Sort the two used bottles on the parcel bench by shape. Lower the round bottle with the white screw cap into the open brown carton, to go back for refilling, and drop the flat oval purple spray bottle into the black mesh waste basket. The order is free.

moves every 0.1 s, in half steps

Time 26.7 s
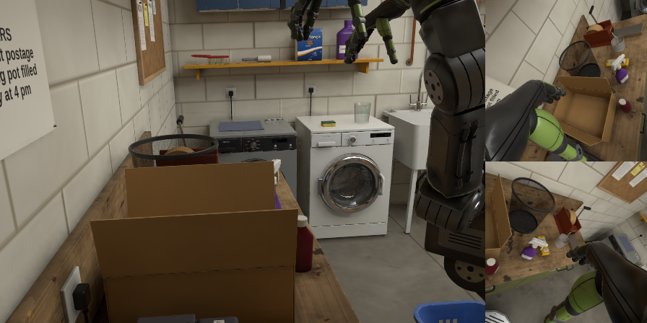C516 R578514511501600500424500566096t515488623i521606624m504606625r487607622l472604602e649504535 L539497446500600500575500434096t515512623i521394624m504394625r487393622l472396602e579514401

R500500502 L501498504t500499500i500501500m500501500r500501500l500501500
L500514510500504502500t500489501i500512501m500512500r500512500l500509505
L497536521503512504500i500514501r500512500l500508504
L495560529503520504500t500486501i500513500m500512500r500512500
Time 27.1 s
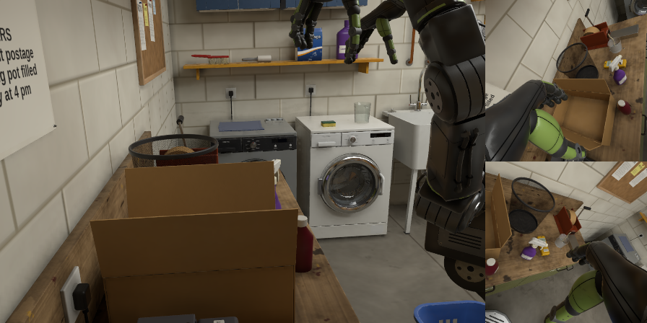C516 R578514511501600500424500566096t515488623i521606624m504606625r487607622l472604602e649504535 L539503449498600502571502429081t515502624i521407625m504405625r487404622l472404607e577516397

R500498502 L492580538503526506500t500495501i500501500m500501500r500506500l501506502
L491590544503530506500t500484501i500506501m500504500r500506500l500504501
L492592548501534504500t500496500i500503500m500501500
L494592550498536502500t500485499i500510500m500505500r500502500
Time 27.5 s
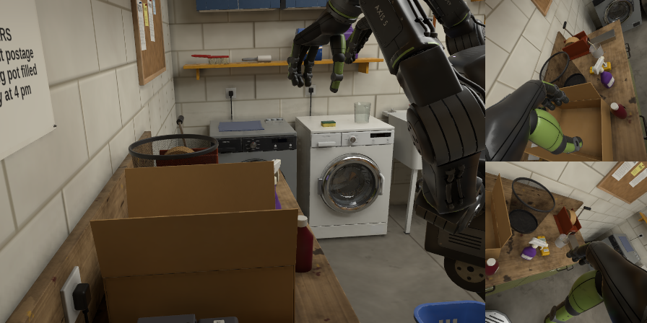C516 R577514511501600500424500566096t515488623i521606624m504606625r487607622l472604602e649504535 L537523458496600503552505414065t515490625i521413626m504408625r488411622l473413610e568528387

L494592548498536502500t500505499i500499499
L494590546498536500500
L493592544498536500500i500496500
L495592543498536500500
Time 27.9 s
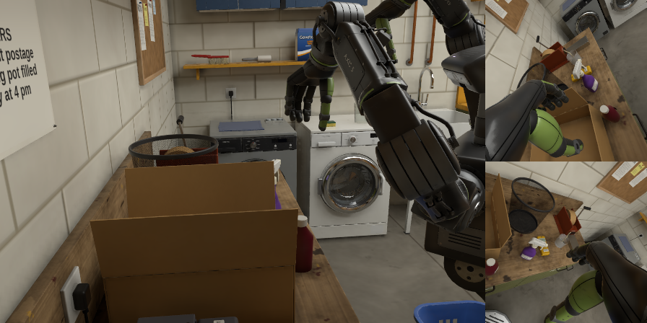C516 R577514511501600500424500566096t515488623i521606624m504606625r487607622l472604602e649504535 L536544467495600502526503404068t515494624i521412625m504411625r488411622l473413610e558540385

L496594545498536500500t500501500
L496596547498536500500
L498596547498536502500
L498592547498534502500
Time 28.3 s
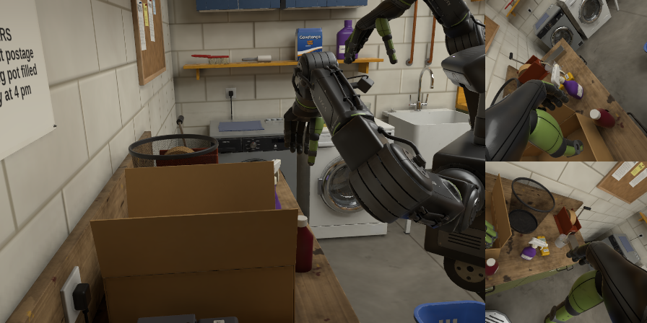C516 R577514511501600500424500566096t515488623i521606624m504606625r487607622l472604602e649504535 L535565477495600502499502400068t515495624i521412625m504411625r488411622l473413610e550548386

L498594547498534502500
L498592547498532502500
L499590545499532504500
L501580540499528504500
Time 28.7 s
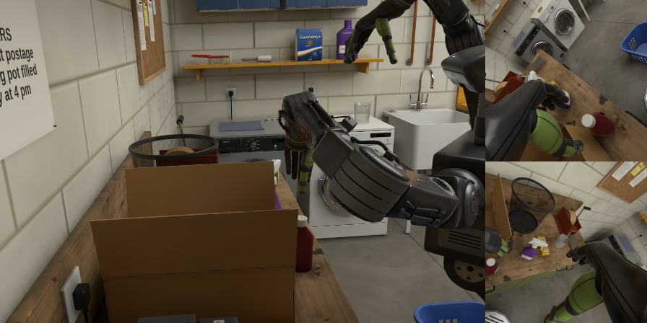C516 R577514511501600500424500566096t515488623i521606624m504606625r487607622l472604602e649504535 L535586487493600502475500403068t515495624i521412625m504411625r488411622l473413610e544550391

L500562535498522502500
L500538522498514500500
hold
L502500502
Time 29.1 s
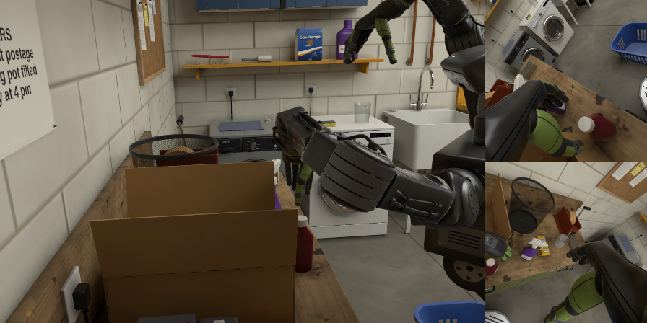C516 R577514512501600500424501566096t515488623i521606624m504606625r487607622l472604602e649504535 L535593491493600501467499406068t515495624i521412625m504411625r488411622l473413610e541548395

hold
hold
hold
L502496502
L505494503
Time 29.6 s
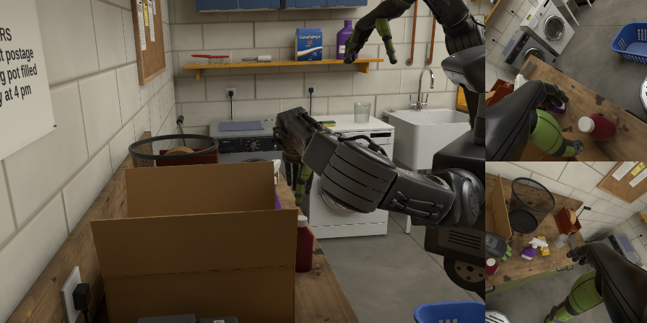C516 R577514511501600500424501566096t515488623i521606624m504606625r487607622l472604602e649504535 L535593490493600501467499406068t515495624i521412625m504411625r488411622l473413610e541548395

hold
hold
hold
L504520499t500493500i500507500m500507500r500507500l499503499
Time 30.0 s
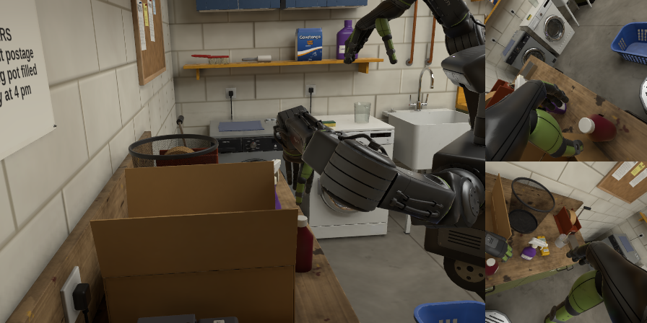C516 R577514511501600500424501566096t515488623i521606624m504606625r487607622l472604602e649504535 L535593491493600501467499406068t515495624i521412625m504412625r488411622l473413610e541548395

L504542497t500488500i500512500m500512500r500512500l499508499
L502554498t500493500i500507500m500508500r500507500l500505499
L502556500t500492500i500503500m500502500r500505500l500503500
L504548501t500498500i500503500m500503500r500503500l500502500
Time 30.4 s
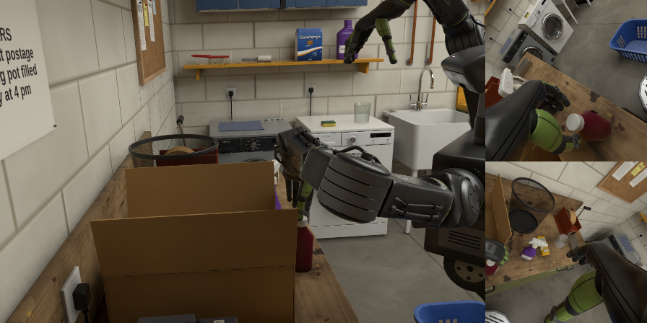C516 R577514511501600500424501566096t515488623i521606624m504606625r487607622l472604602e649504535 L535605490494600501467499406048t515484624i521421626m504420625r488421622l473420609e540552394

L504538501t500497500
L502526502t501490498i500507499m500505499
L502518500t500499500i500501500m500501500
L502508500
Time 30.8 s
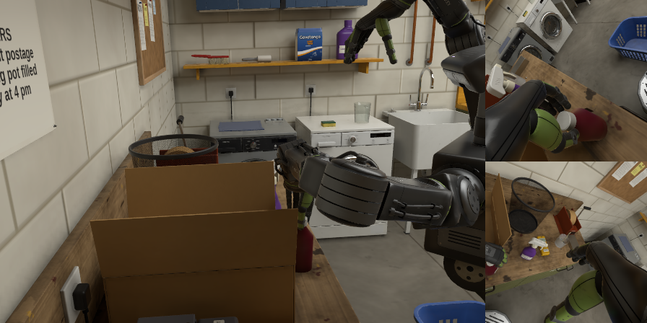C516 R577514512501600500424501566096t515488623i521606624m504606625r487607622l472604602e649504535 L536611490493600501467499406039t515479624i521426625m504425625r488423622l472422609e539554394

L502500502500500502500
hold
hold
Lt500495500i500505500m500505500r500505500l500505500
hold
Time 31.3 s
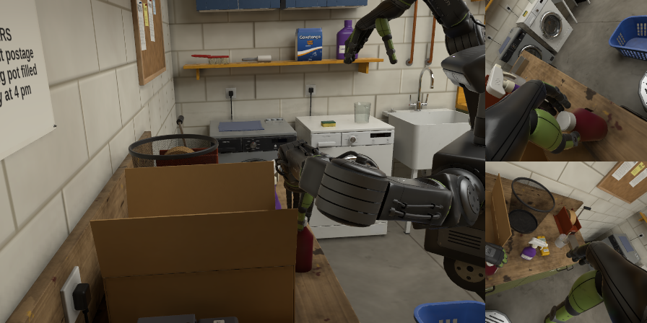C516 R577514511501600500424501566096t515488623i521606624m504606625r487607622l472604602e649504535 L536611490493600501467499406041t515481624i521425626m504425625r488424622l472423609e539554394

Li500506500m500505500r500505500l500505500
Lt500496500i500506500m500505500r500505500l500505500
Lt500496500i500506500m500505500r500505500l500505500
Lt500496500i500506500m500505500r500505500l500505500
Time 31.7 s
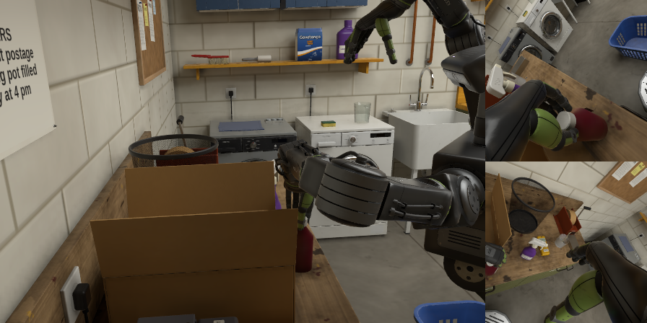C516 R577514511501600500424501566096t515488623i521606624m504606625r487607622l472604602e649504535 L536611490493600501467499406028t515476625i521433626m504432626r488432622l472430609e539554394

Lt500500499i500506500m500506500r500505500l500505500
Lt500493498i500504499m500502499r500506500l500506500
Lt501480495i500508497m500504498
Lt503468490i499513495m500506497
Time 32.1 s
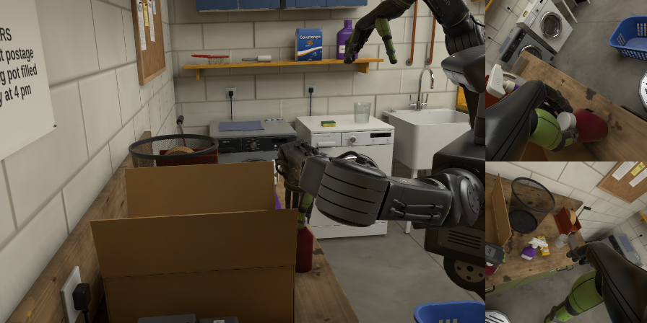C516 R577514511501600500424501566096t515488623i521606624m504606625r487607622l472604602e649504535 L536611490493600501467499406025t515475624i521436626m504434626r488438622l472437609e539554394

L502496500t503469489i499515495m500508497
L502488502t503470489i499518494m500511496r500502500l500502500
L502478502m501512496
L502464502
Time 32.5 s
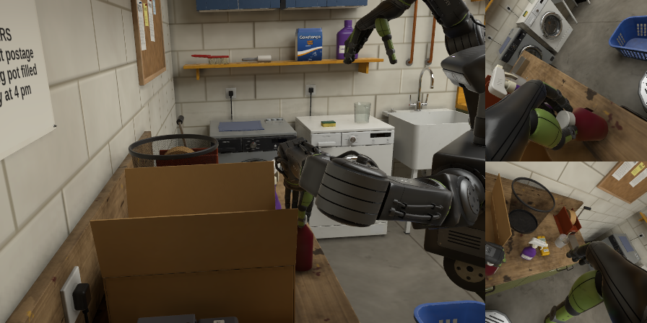C516 R577514511501600500424501566096t515488623i521606624m504606625r487607622l472604602e649504535 L536609490493600501467499406023t515472624i522435626m503433626r488440622l472439609e539554394

L504454501500498500500
L506440501500496500500
L508434501500494498500
L508442501500494500500
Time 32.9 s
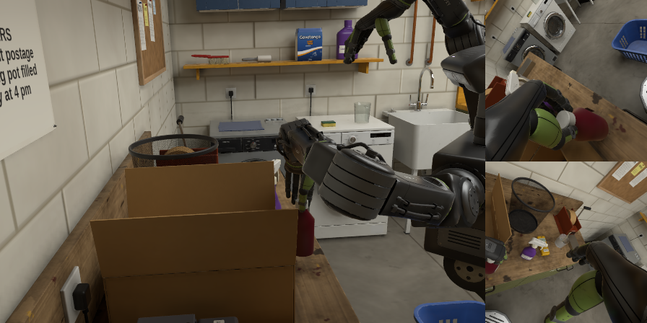C516 R577514511501600500424501566096t515488623i521606624m504606625r487607622l472604602e649504535 L536597490493600501469499405023t515472624i522435626m504433626r488441622l472439609e541550394

L508454499500494500500
L504472499
L502490502500498500500
L502498502
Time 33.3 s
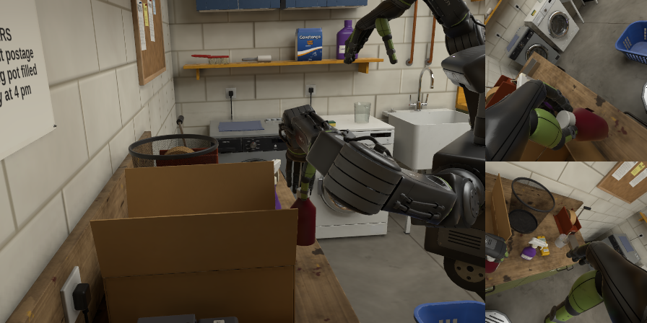C516 R577514511501600500424501566096t515488623i521606624m504606625r487607622l472604602e649504535 L537592490493600501472499404023t515472624i522435626m504433626r488441622l472439609e542548394

hold
hold
hold
hold
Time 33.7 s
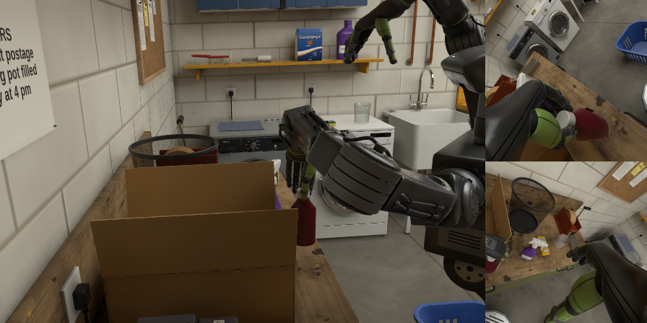C516 R577514511501600500424501566096t515488623i521606624m504606625r487607622l472604602e649504535 L537592490493600501472499404023t515472624i522435626m504433626r488441622l472439609e542548394

hold
L504470499500492500500
L506442499500484498500
L502420498500476500500
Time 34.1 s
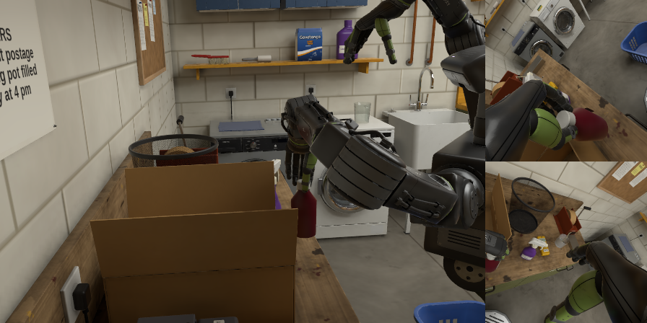C516 R577514511501600500424501566096t515488623i521606624m504606625r487607622l472604602e649504535 L537584489494600500480499402023t515472624i522435626m504433626r488441622l472439609e544546393

L491414493498470500500
L472414491500466500500
L452424490500464500500
L433442489500462502500
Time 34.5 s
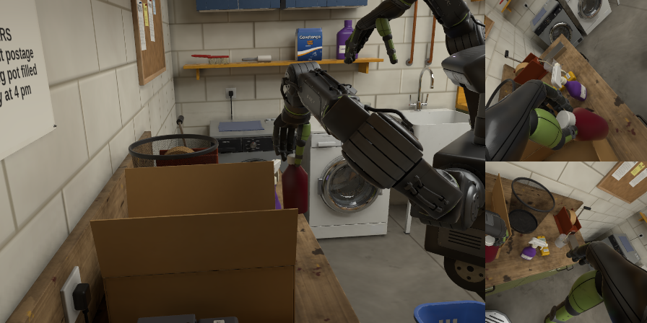C516 R577514511501600500424501566096t515488623i521606624m504606625r487607622l472604602e649504535 L529567487494600499506499400023t515472624i522435626m504433626r488441622l472439609e549538394

L419460487500462502500
L414488484498464502500
L416518484498466502500
L420544483500466502500
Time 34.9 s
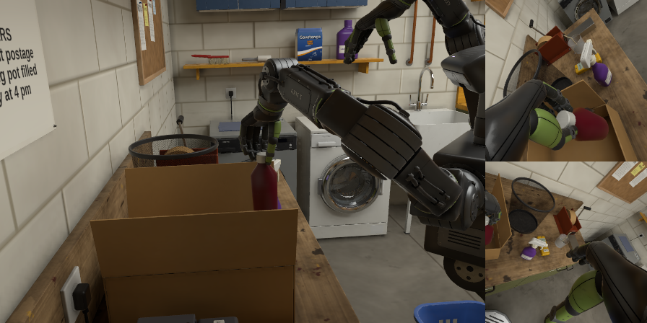C516 R577514511501600500424501566096t515488623i521606624m504606625r487607622l472604602e649504535 L509568484494600497533499406023t515472624i522435626m504433626r488441622l472439609e549536396

L426562482500466502500
L434570483498468502500
L440576482498470502500
L446582483500474502500t503472489m500513494
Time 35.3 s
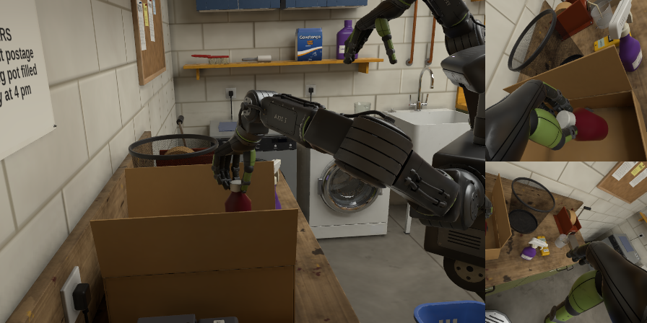C516 R577514511501600500424501566096t515488623i521606624m504606625r487607622l472604602e649504535 L494584479495600495555498416023t515472624i522435626m504433626r488441622l472439609e546539396

L457584485500480502500
L470584489500486502500
L483576493500490502500
L493564497
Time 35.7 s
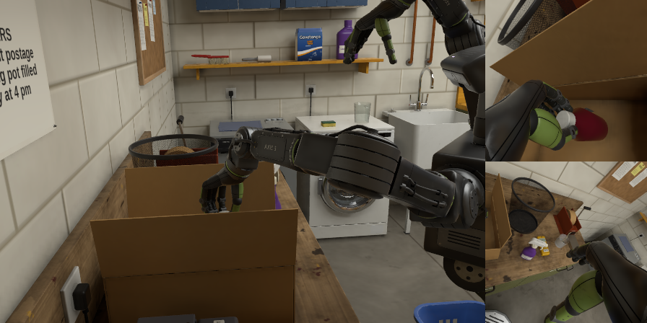C516 R577514511501600500424501566096t515488623i521606624m504606625r487607622l472604602e649504536 L488602477496600495563499422023t516472624i522435626m503433625r488441622l472439609e543544396

L500550500
L502534500500498502500
L502520500
L504508501
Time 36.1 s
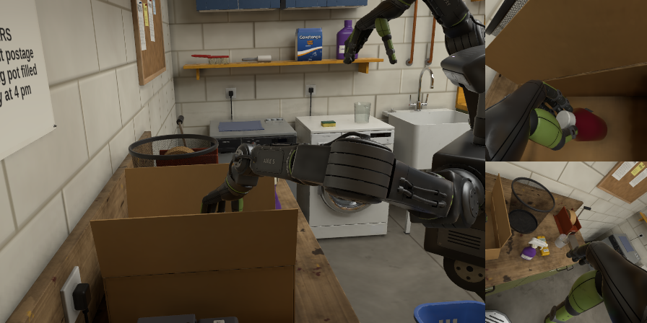C516 R577514512501600500424501566096t515488623i521606624m504606625r487607622l472604602e649504536 L487610477495600495564499423023t516472624i522435626m503433625r488441622l472439609e542546396

hold
hold
L502494500
L502496500t502478493i499514495m501509497
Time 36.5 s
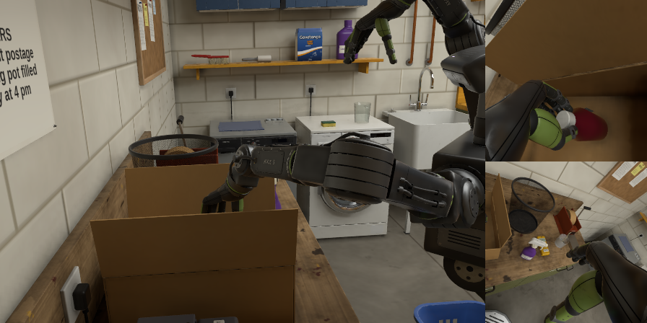C516 R577514512501600500424501566096t515488623i521606624m504606625r487607622l472604602e649504536 L488610477495600495564499423023t516472624i522435626m503433625r488441622l472439609e542547396

Lt500493498i499505499m500503499
Lt500501500i500499500m500499500r500499500l500499500
Lt500503500i500497500m500497500r500496500l500496500
Lt500504500i500495500m500495500r500494500l500494500
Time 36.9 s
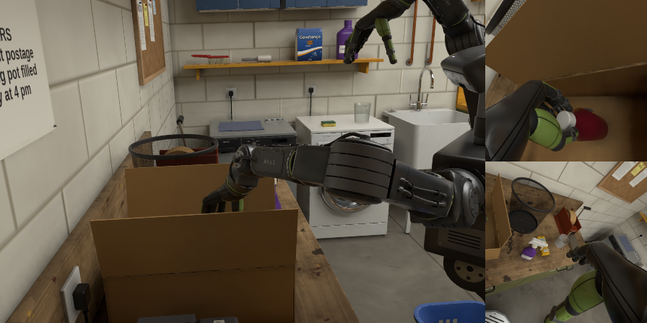C516 R577514512501600500424501566096t515488623i521606624m504606625r487607622l472604602e649504536 L488610477495600495564499423028t516475624i522433626m503431626r488438622l472437609e542547396

Lt500510499i500488499m500489499r500487500l500485500
Lt499509500i500490500m500493500l499486500
Lt500505500i500495500m501497500r500490500l500490500
Lr500494500l501496500
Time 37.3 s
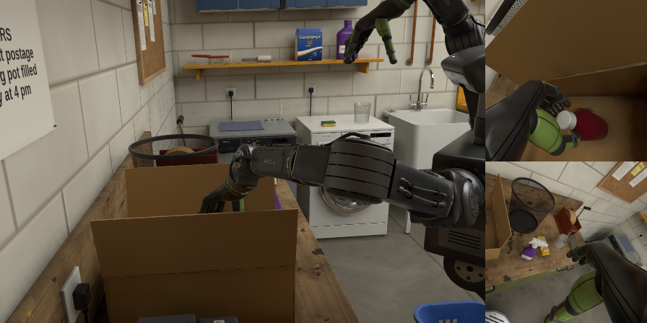C516 R577514511501600500424501566096t515488623i521606624m504606625r487607622l472604602e649504535 L488610477495600495564499423045t515484624i522423626m504423626r488425622l472422609e542547396

hold
Lr500499500
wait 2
L502470502t500509501i500491500m500491500r500491500l500491500
L504440501
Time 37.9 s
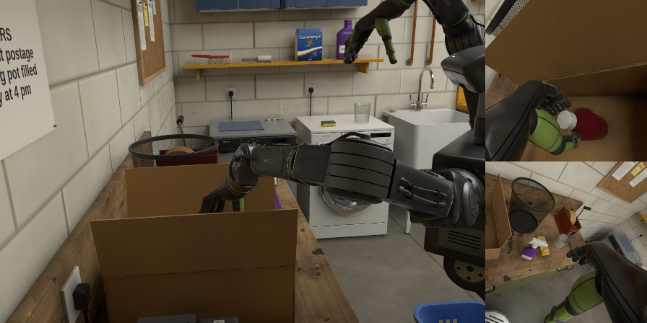C516 R577514511501600500424501566096t515488623i521606624m504606625r487607622l472604602e649504535 L487608477495600495564499423048t515485624i521422626m504422626r488421622l472419610e542546396

L511414504502498500500t500507500
L517402507504494499500
L524394512506490499500e525458506
L531398517506488499500
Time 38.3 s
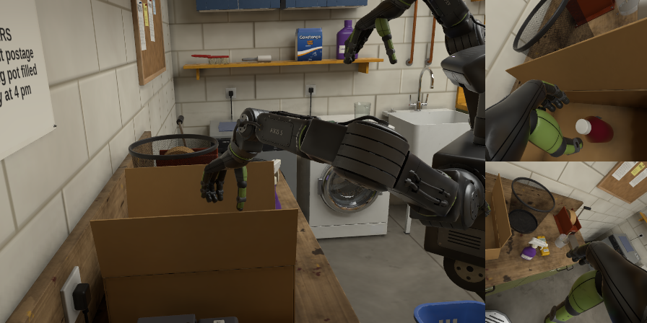C516 R577514511501600500424501566096t515488623i521606624m504606625r487607622l472604602e649504536 L490588478495600497567501426062t515492624i522415626m504415626r488414622l472412609e546539396

L540402530510484500500
L544412543512482500500
L547426561511482496500
L545440576511482494500
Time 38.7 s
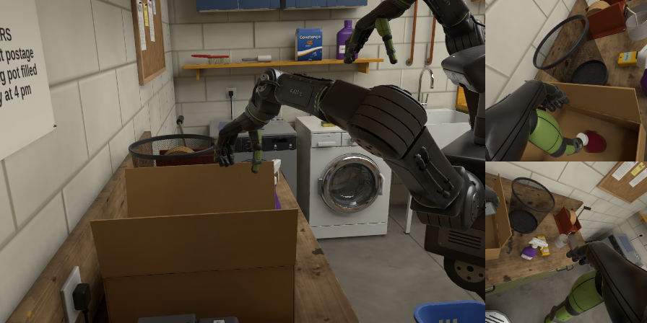C516 R577514511501600500424501566096t515488623i521606624m504606625r487607622l472604602e649504535 L499569487496600505576506435062t515492624i522415626m504415625r488414622l472412609e552528401

L539458589509484494500e500460563
L537472597507488495500e481480566
L533490600507488495500e469492568
L533504598507488493500e466498573
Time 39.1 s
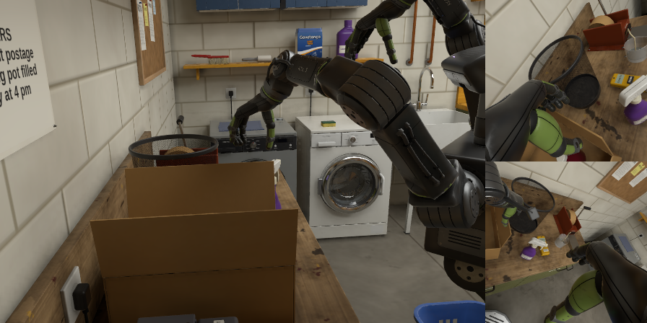C516 R577514512501600500424501566096t515488623i521606624m504606625r487607622l472604602e649504535 L507563508500600510583506444062t515492624i522415626m504415626r488414622l472412609e550521416

L535516598507488493500e464506575
L537522597509488492500e464514575
L536528595509488492500e464520575
L535530589511488492500e461530571
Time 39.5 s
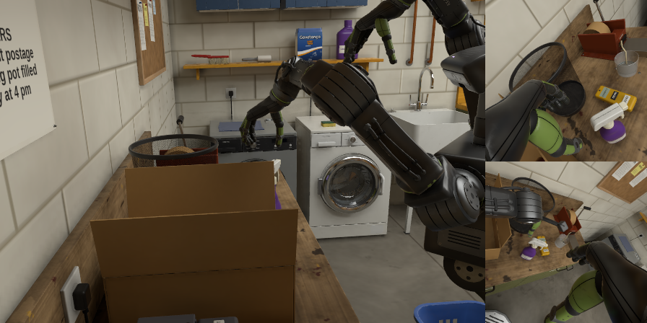C516 R577514512501600500424501566096t515488623i521606624m504606625r487607622l472604602e649504535 L515568529505599515588503452062t515492624i522415626m504415626r488414622l472412609e542524434

L530528572511490494500e459542556
L523520551509492494500e458550542
L515508526508496497500e473534521
hold
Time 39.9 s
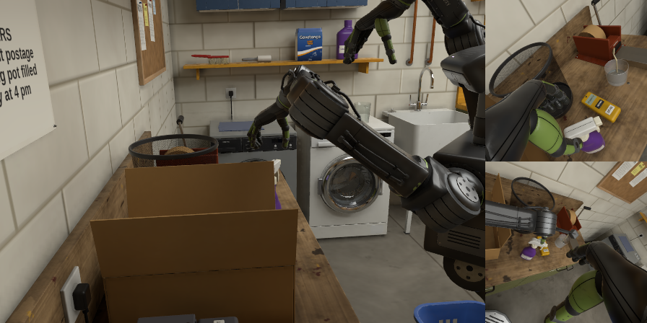C516 R577514512501600500424501566096t515488623i521606624m504606625r487607622l472604602e649504535 L520572542508597522591502458062t515492624i522415626m504415625r488414622l472412609e535532444

R506498499
hold
hold
hold
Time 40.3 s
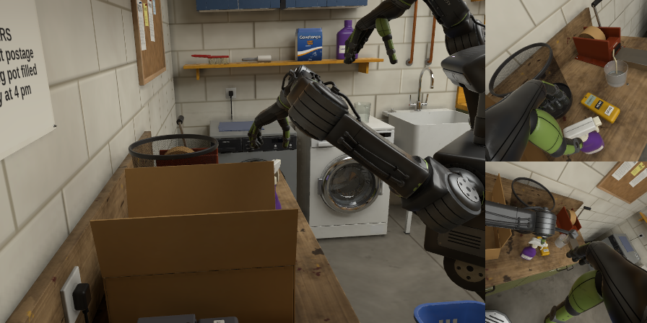C516 R577514511501600500424501566096t515488623i521606624m504606625r487607622l472604602e649504535 L520572541508597522591502458062t515492624i522415626m504415625r488414622l472412609e535532443

L502500502
L504500501
hold
hold
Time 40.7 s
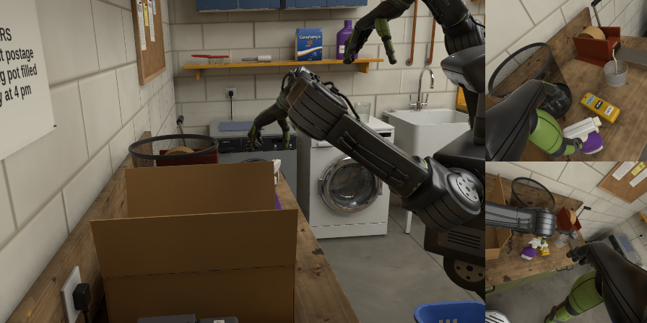C516 R577514512501600500424501566096t515488623i521606624m504606625r487607622l472604602e649504535 L520573542508597522591502458062t515492624i522415626m504415626r488414622l472412609e535532444

hold
hold
L502520500t500486500i499511500m500512500r500512500l500512500
L500542498498502500500
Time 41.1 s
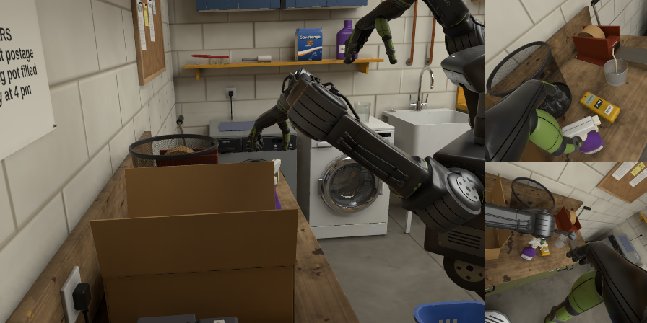C516 R577514512501600500424501566096t515488623i521606624m504606625r487607622l472604602e649504535 L520576541508597522590502457050t515485625i521421626m504421626r488420622l473420610e534533443

L500552498i500511500m500511500r500511500l500510499
L500554500t500493499i500503499m500502499e484524499
L502548500t500499500i500503500m500502500
L504538499t500494499i500506499m500503499
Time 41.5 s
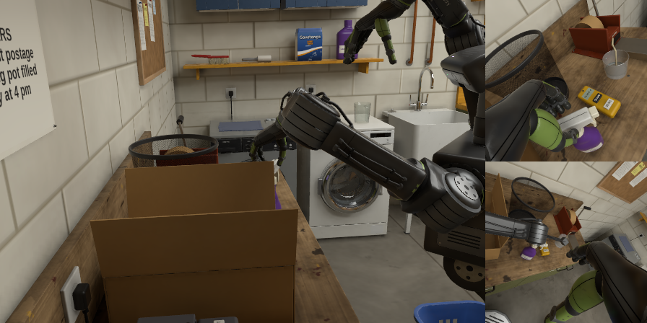C516 R577514512501600500424501566096t515488623i521606624m504606625r487607622l472604602e649504535 L519587541509597521590502457035t515477624i521428625m504427625r488428622l473425609e531537443

L504526499t500502500i501500500m499500500
L504516499i500499500m499500500
Lm500499500
L502500502
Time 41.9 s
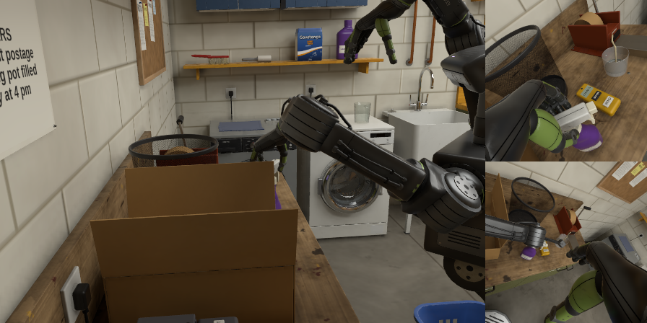C516 R577514512501600500424501566096t515488623i521606624m504606625r487607622l472604602e649504535 L519590541509597521590502457035t515478624i521428625m504428625r488428622l473425609e531538443

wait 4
L504496499
hold
hold
hold
Lt500496500i500505500m500504500r500505500l500505500
hold
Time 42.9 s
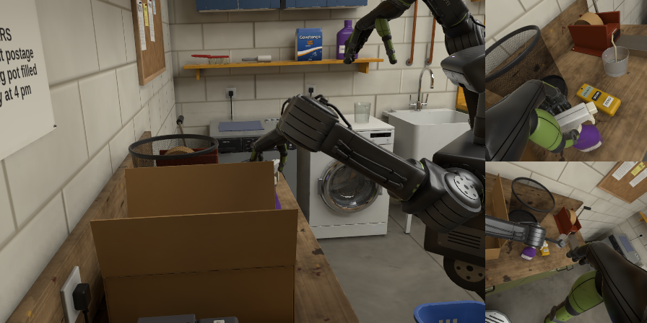C516 R577514512501600500424501566096t515488623i521606624m504606625r487607622l472604602e649504535 L520590541509597521590502457034t515478624i521429625m504429625r488429622l472426609e531538444

Lt500496500i500505500m500504500r500506500l500506500
Lt500497500i500505500m500504500r500506500l500505500
Lt500497500i500505500m500504500r500506500l500505500
Lt500497500i500505500m500504500r500500499l500505500
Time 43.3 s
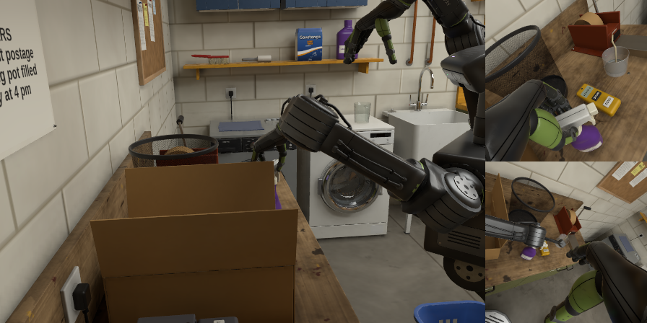C516 R577514512501600500424501566096t515488623i521606624m504606625r487607622l472604602e649504535 L519590541509597521590502457024t515474624i521436625m504434625r487436622l472434609e531538444

Lt500501500i500505500m500504500l500504500
Li500501500m500504500l500504500
Lt500495499i500504499m500501500l500504500
Lt501481495i500508497m500501499r500501500
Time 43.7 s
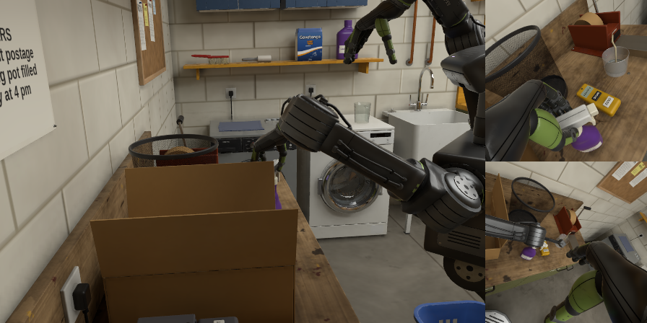C516 R577514512501600500424501566096t515488623i521606624m504606625r487607622l472604602e649504535 L519590541509597521590502457022t515475624i521438626m504438625r487434621l472439609e531538444

Lt502470490i499514495m500504498r500502500
Lt503469489i499517494m500507497r500503499
L504492499i499519493m500510496r500503499l500501500
L504482497i499520493
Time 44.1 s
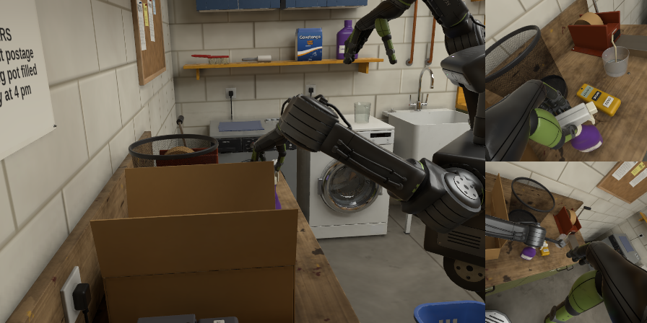C516 R577514512501600500424501566096t515488623i521606624m504606625r487607622l472604602e649504535 L520590541509597521590501457018t515470624i521437626m504436625r487435621l472441609e531538444

L502468498502500502500
L502454498
L501442494
L498432490500502502500
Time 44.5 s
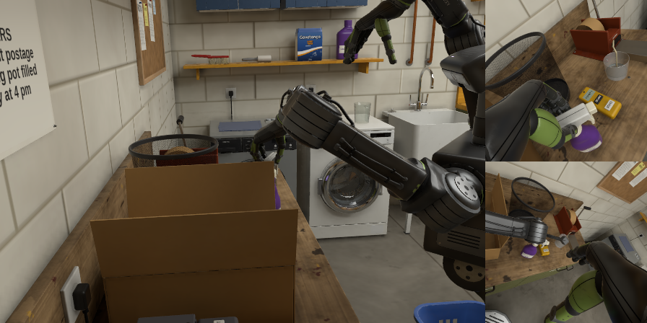C516 R577514512501600500424501566096t515488623i521606624m504606625r487607622l472604602e649504535 L519583540508597522590502457018t515471624i520438626m503437625r487436621l472441609e532535442

L498434488502502502500
L498446486503500504500
L498462490e501498492
L499480496e498504498
